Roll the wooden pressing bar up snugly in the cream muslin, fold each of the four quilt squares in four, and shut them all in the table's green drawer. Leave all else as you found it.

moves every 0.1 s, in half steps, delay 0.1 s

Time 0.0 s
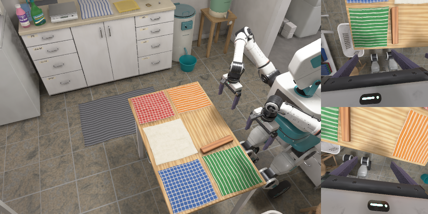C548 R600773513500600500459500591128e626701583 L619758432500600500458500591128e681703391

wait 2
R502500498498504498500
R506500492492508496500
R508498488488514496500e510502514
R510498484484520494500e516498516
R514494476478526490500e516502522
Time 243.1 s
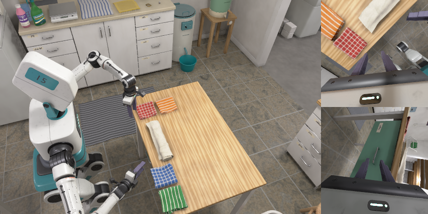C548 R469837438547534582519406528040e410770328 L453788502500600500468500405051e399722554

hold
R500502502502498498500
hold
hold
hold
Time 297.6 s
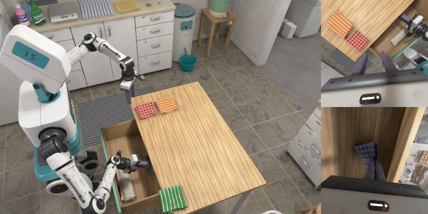C548 R481835436576561525557420519004e420768350 L453758502500600500468500405051e399692554

R462510488494500520500
R462512488494500522500
R462514488492500522500
R464516488492500522500
R464520488492500524500
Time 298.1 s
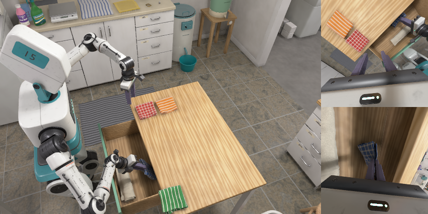C548 R471839433562576521572435524004e422764348 L453758502500600500468500405051e399692554

R468522488492500524500
R470524490492500524500
R470528490492500524500e516492508
R472530490492500524500
R474532490492500522500
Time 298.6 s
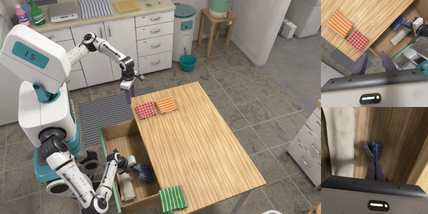C548 R463846430543589514585455528004e425763349 L453758502500600500468500405051e399692554

R476534492494500520500
R480534494494500518500
R484532496494500516500
R486530496494500516500
R488526496496500514500
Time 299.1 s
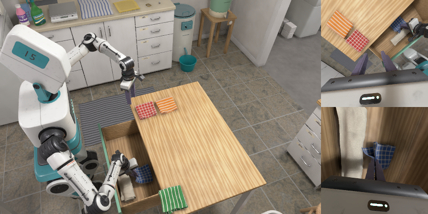C548 R457855428527596509591471530004e427764353 L453758502500600500468500405051e399692554

R492520496498500510500
R496512498
R498504500
hold
hold
R500504500500500500511
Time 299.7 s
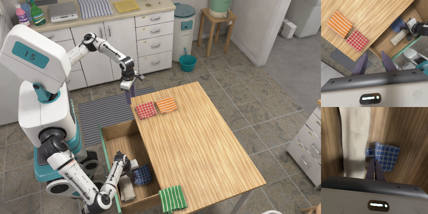C548 R456858428523597508592475531004e427765354 L453758502500600500468500405051e399692554

R502508500500500500530
hold
hold
hold
hold
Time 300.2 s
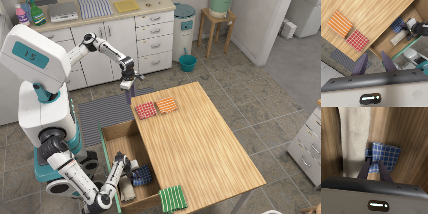C548 R457859428523597508592475531034e427765354 L453758502500600500468500405051e399692554

hold
hold
R498492500
R494482498500500500505
R494476498
R494472496498500500509
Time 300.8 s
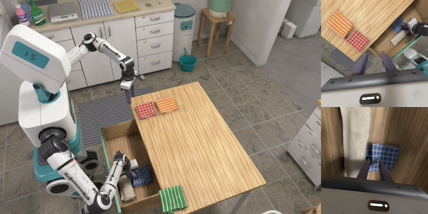C548 R456855428523597508592475531036e427764353 L453758502500600500468500405051e399692554

R496468494
R496464492500500500506
R500460484502500498500
R504456476502500496504
R508458470502500494500
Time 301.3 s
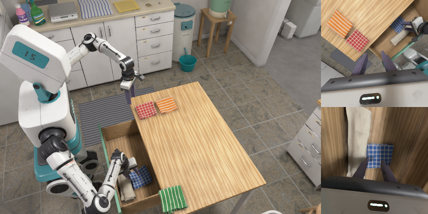C548 R455845424525596509592474531053e426759347 L453758502500600500468500405051e399692554

R512460466502500492503
R520464458504500490500
R524468452504500490500
R524472454502500490500
R520478464502500490500
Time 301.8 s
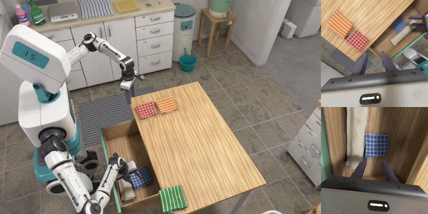C548 R460835413533594511589465530056e421747336 L453758502500600500468500405051e399692554

R512488480
R502496494500500500503
R500500500500500500500
hold
hold
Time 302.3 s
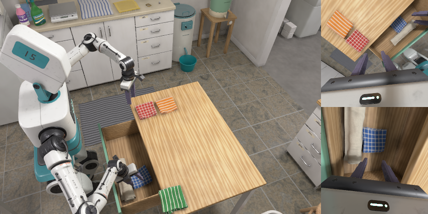C548 R462834410536593512588462529059e420745334 L453758502500600500468500405051e399692554

hold
hold
R508478486502500494500
R518454472506500486500
R524438462508500480500
R526434458508500478500
